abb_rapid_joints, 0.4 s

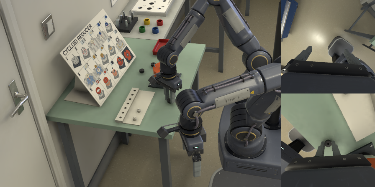R joints -15 37 18 106 -36 55 -4, 406 -35 23, 1 0 -100, 86 -51 1, 24. L joints 7 -21 -27 104 -26 84 -4, 202 461 200, 0 0 -100, 47 -88 0, 110. Torso joints 405. Base. Camera -10 1367 1186, 29 -74 -61, -95 -30 -9
T_ROB_R: MoveAbsJ [-14.8,37.4,18.1,105.7,-35.6,54.7,-4.2], vmax, fine, tool0;
T_ROB_R: g_MoveTo 23.6;
T_ROB_L: MoveAbsJ [6.5,-21.3,-26.6,104.5,-26.1,83.9,-3.9], vmax, fine, tool0;
T_ROB_L: g_MoveTo 110.0;
Set_torso [405.0];
Set_base [0.0,0.0,0.0];

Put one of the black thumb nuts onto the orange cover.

T_ROB_R: MoveAbsJ [-14.8,35.3,19.2,104.5,-33.9,57.8,-5.5], vmax, fine, tool0;
T_ROB_R: g_MoveTo 0.2;
Set_base [0.1,0.0,0.0];
